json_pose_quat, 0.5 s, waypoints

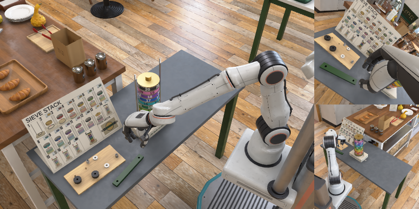R 560 312 158, 0 0 -100, 99 -10 0, 40, tips 22 35 176, 34 97 178, 9 97 178, -14 57 94, -30 55 85. Base. Camera 7 1006 1303, 38 -59 -72, -84 -54 0
{"arm": {"position": [0.560, 0.312, 0.158], "rotation": [0.000, 0.742, 0.671, -0.002], "gripper": 0.040, "thumb": [0.022, 0.035, 0.176], "index": [0.034, 0.097, 0.178], "middle": [0.009, 0.097, 0.178], "ring": [-0.014, 0.057, 0.094], "little": [-0.030, 0.055, 0.085]}, "base": [0.000, 0.000, 0.000]}

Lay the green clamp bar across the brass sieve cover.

{"arm": {"position": [0.566, 0.384, 0.053], "rotation": [0.000, 0.732, 0.681, 0.001], "thumb": [0.022, 0.036, 0.176], "ring": [-0.014, 0.057, 0.093]}}
